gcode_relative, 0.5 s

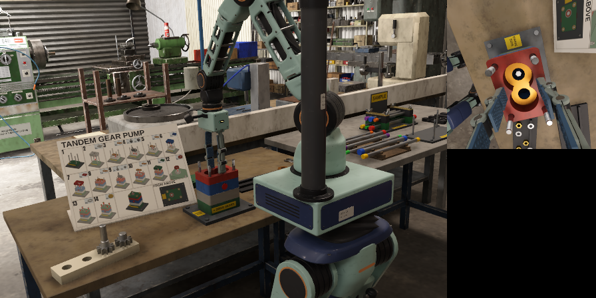R 435 55 164, 0 0 -100, 100 0 0, 54. Base. Camera -723 800 608, 80 -54 -27, -57 -82 -5

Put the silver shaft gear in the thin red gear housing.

G91 G1 X0.1 Y-0.1 Z31.7 A0.0 B0.0 C-0.2 S54.0
